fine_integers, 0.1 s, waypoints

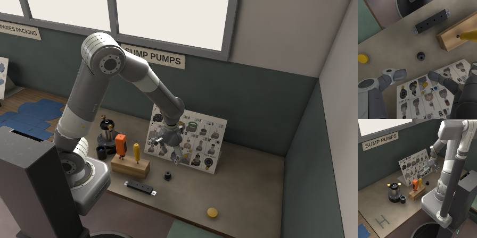R 398 -246 179, 0 1 -100, 47 88 1, 47, tips 0 -37 158, 30 125 157, 0 34 160, -30 125 157. Base. Camera -397 -571 1029, 76 28 -59, 37 -93 4
39808,-24577,17851,-7631,-30417,-126,4735,0,-3652,15820,3034,12487,15678,0,3413,15974,-3034,12473,15695,0,0,0

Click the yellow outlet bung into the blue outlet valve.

37331,-32990,14788,-7594,-30486,-15,4766,0,-3678,15790,3034,12426,15763,0,3443,15985,-3034,12599,15634,18,2,-3
